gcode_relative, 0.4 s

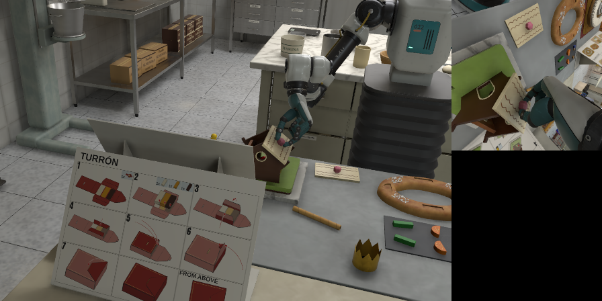R 517 -370 148, 62 -44 -65, 2 84 -55, 7, tips 15 31 124, 16 61 125, 6 45 63, -10 43 56, -22 42 51. Base. Camera 1727 -213 730, -86 -23 -46, -29 96 5

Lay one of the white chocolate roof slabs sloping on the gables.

G91 G1 X0.2 Y0.0 Z0.5 A0.0 B0.0 C0.0 S9.9
M100 (thumb) -1.9 -21.1 6.0
M100 (index) -2.5 20.9 7.2
